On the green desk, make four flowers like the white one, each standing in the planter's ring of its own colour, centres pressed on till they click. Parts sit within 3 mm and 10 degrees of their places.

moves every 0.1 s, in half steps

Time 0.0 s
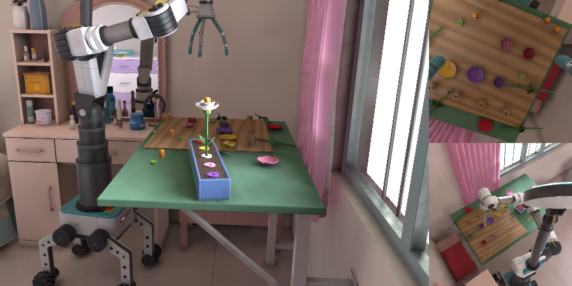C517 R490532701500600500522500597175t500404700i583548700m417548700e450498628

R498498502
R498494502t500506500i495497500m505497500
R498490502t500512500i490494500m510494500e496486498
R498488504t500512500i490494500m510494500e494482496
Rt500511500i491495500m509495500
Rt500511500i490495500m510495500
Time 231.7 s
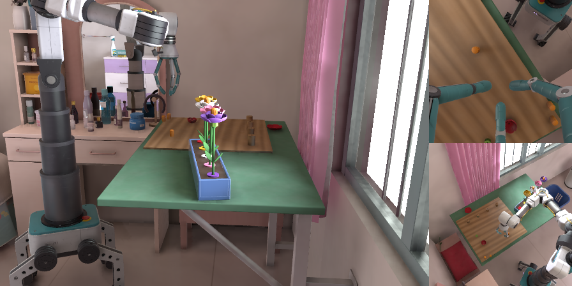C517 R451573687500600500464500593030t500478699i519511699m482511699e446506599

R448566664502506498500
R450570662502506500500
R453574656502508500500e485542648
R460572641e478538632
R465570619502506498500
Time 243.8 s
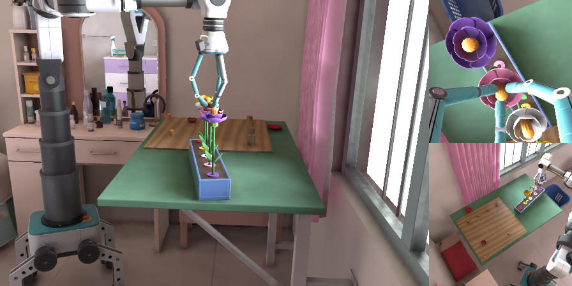C517 R497556538498600503441496581016t500488698i513508699m486508699e405484538

hold
Rm501499500
Ri499499500
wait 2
R494496500
R492496499
Ri498499499m502499499
Rt500497500i501501499m500501499
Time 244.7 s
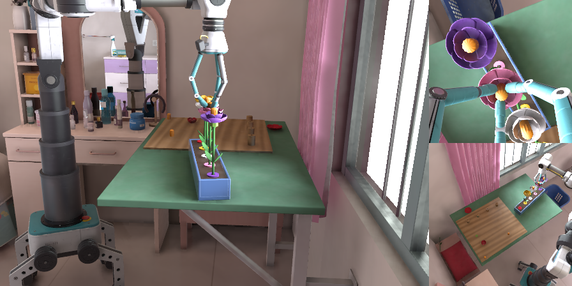C517 R497556538498600503441496581016t500488698i513507699m486508699e405484538

Rt500496500i502501499m498502499
Ri502502500
Rt500497501m498501501
Ri502501501
Rt500498501m499500501
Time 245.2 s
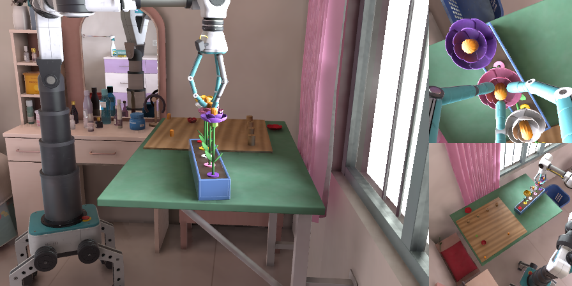C517 R497556538498600503441496581023t500483699i515509698m484510699e405484538

Rt500498500
R496494502
R496492502t500499500
R496486502
R496482502
hold
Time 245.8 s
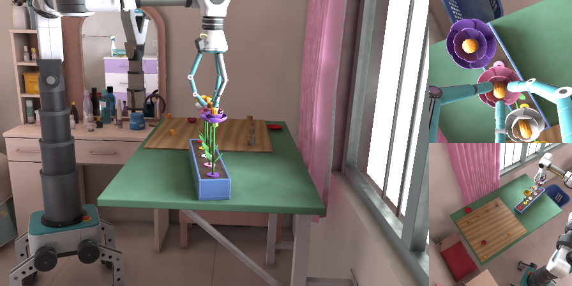C517 R497555538498600503441496581025t500481699i516509699m484509699e404484538

hold
hold
hold
Rt500502500i499499500m502499500
R498494500t500505500i497498500m504498500
R500494500
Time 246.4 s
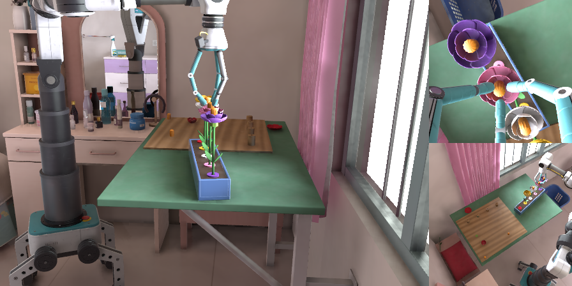C517 R497554538498600503441496581021t500483699i515508699m485509699e404484538

R500492500t500504500i497498501m504498500
R500494500t500500501i501501500m500499500
Rt500504498i495498498m505497498
Rt500501500i498499500m501499500
R496498500t500504499i496497499m504498499
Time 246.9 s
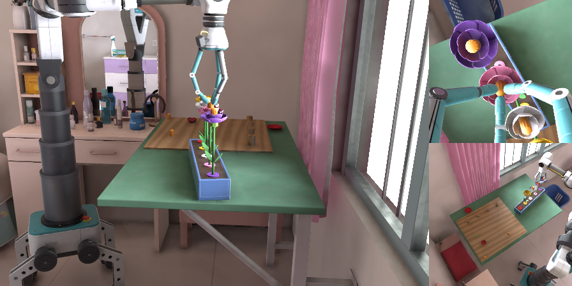C517 R497553538498600503441496581011t500488699i511506699m490505699e405484538

R496500502t500506499i493496498m507496498
Rt500499501i500500501m499501501
R496500502t500497501
Ri502502502m497503502
R498502502i502501501
Ri502501501m499501500
